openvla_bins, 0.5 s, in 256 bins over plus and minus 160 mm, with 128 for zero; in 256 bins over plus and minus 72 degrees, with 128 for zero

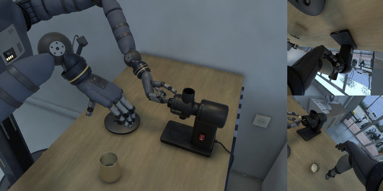R -91 54 631, -1 79 61, 99 11 -12, 96, tips 15 -12 123, 21 106 124, 4 106 125, -13 107 122, -28 104 102. L 109 1 898, 92 26 -30, 28 -96 2, 8, tips 15 -30 125, 15 -63 125, 6 -44 74, -10 -40 66, -22 -39 60. Base. Camera 717, 1 -79 -61

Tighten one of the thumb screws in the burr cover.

128 128 128 128 128 128 255 128 128 128 128 128 128 128 128 128 128 128 128 128 128 128 129 129 127 128 128 128 22 128 128 128 128 128 128 128 128 128 128 128 128 128 128 128 128 128 128
